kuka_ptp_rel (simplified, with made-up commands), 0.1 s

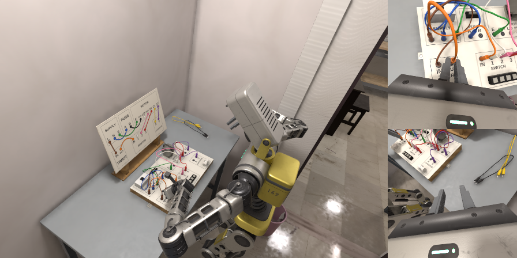R joints 116 123 -114 117 118 -68 -61, 307 -402 1018, 49 57 -66, 76 -65 0, 36. L joints 71 67 -100 136 28 -57 68, 395 186 918, 58 -20 -79, -34 -94 0, 10. Torso joints 453. Base. Camera 13 828 1960, 31 -71 -63, -86 -49 12

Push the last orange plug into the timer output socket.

R: PTP_REL {A1 0.01, A2 -0.03, A3 -0.04, A4 -0.05, A5 0.01, A6 0.01, A7 -0.03}
L: PTP_REL {A1 -0.18, A2 -0.08, A3 -0.08, A4 -0.19, A5 -0.26, A6 0.13, A7 0.09}
L: GRIP(0.5)
